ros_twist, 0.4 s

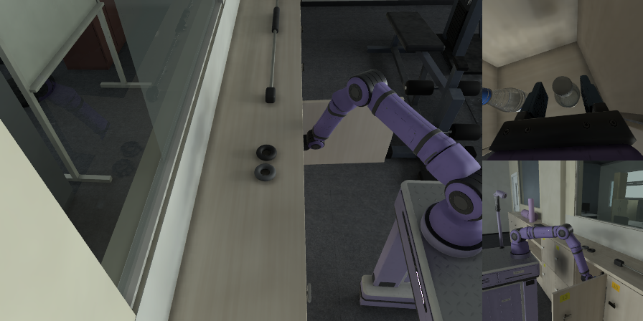R 789 -603 758, 81 -14 -56, -17 -99 1, 57. Camera 780 643 2023, 11 -68 -73, -99 -10 -6

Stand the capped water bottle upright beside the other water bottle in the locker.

twist: {linear: {x: -0.203, y: 0.033, z: 0.016}, angular: {x: 0.00, y: 0.00, z: 0.00}}
gripper: {position: 0.057}
